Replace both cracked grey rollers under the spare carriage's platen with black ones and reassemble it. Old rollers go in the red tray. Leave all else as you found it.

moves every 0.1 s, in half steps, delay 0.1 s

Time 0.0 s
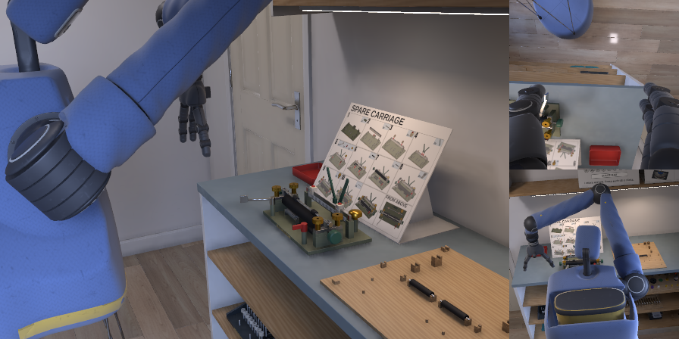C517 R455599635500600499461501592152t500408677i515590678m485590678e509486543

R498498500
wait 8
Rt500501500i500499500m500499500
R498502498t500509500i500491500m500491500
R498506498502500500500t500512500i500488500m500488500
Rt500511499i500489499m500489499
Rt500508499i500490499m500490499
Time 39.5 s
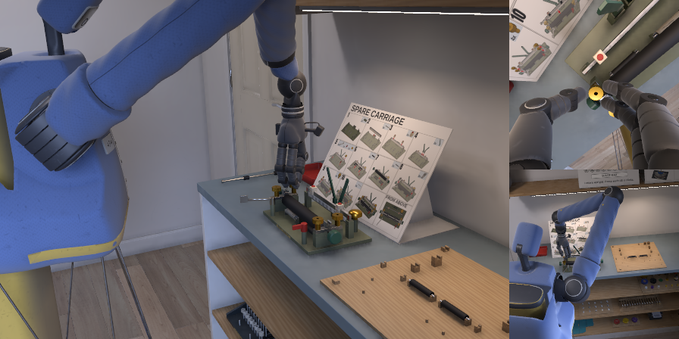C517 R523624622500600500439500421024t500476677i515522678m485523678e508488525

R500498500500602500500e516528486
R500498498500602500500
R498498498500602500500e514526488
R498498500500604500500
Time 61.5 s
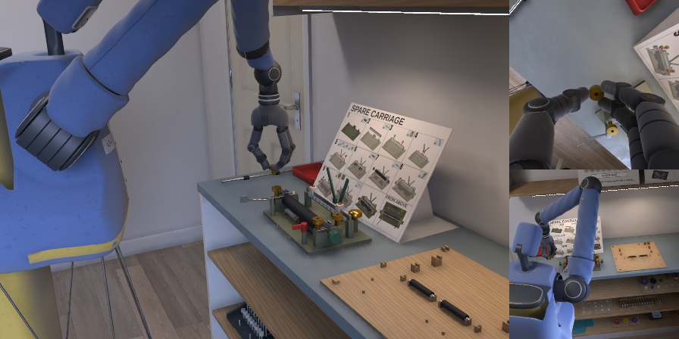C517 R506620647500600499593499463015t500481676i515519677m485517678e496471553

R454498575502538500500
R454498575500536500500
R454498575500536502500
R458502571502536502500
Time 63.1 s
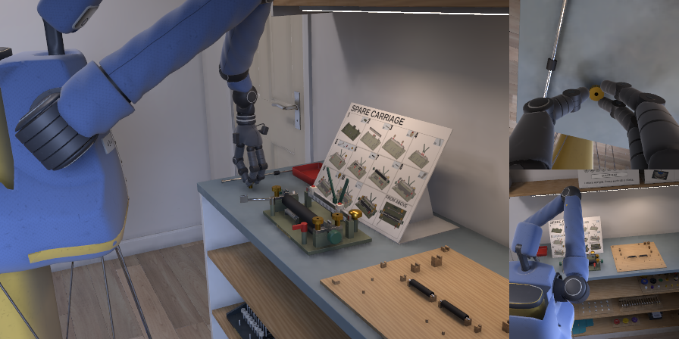C517 R489641676500600500562500421016t500481676i515520677m485517678e503491586

Rt500496500i500504500m500504500
Rt500496500i500504500m500505500
hold
Rt500497500i500501500m500504500
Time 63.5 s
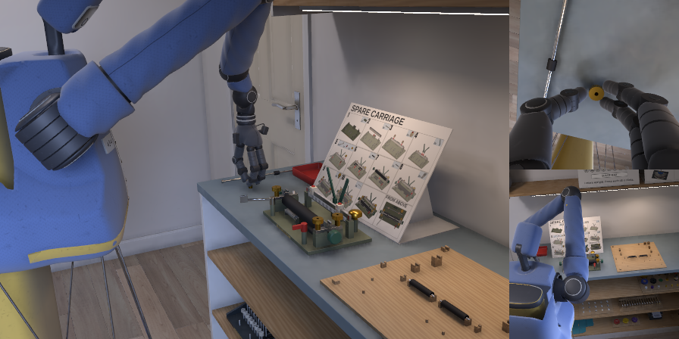C517 R489641676500600500562500421023t500477676i515523677m485521678e503491586

hold
hold
Ri500500501
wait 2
R498476500500524500500
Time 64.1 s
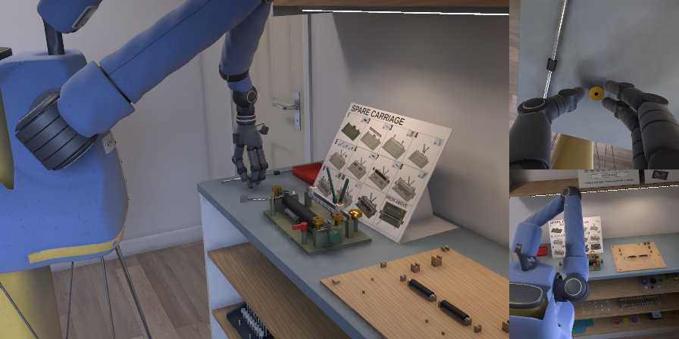C517 R489641676500600500562500421027t500474676i515524678m485525678e503491586

R498452498500550500500
R501432490500576500500e504484459
R505428481500592500500e507486450
R511434466500602500500e513492439
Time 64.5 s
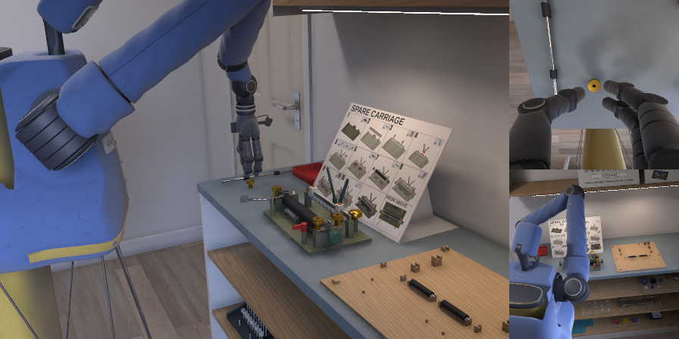C517 R490629674500600500517500401027t500474676i515524678m485525678e504488578

R515446453500604500500e520502430
R521462436498606500500e527510421
R527478423498606502500e528518415
R530490415498604502500e529522407
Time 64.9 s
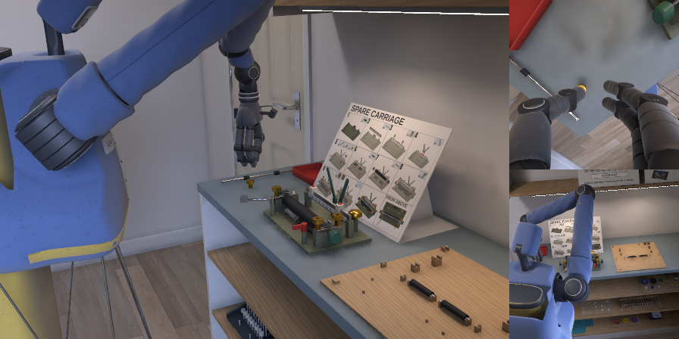C517 R494620662500600501444501417027t500474676i515524678m485525678e509489561

R533496406498606500500e528526401
R533498406498604500500e524526400
R533498404498606500500e518526398
R533500404498606500500e513526397
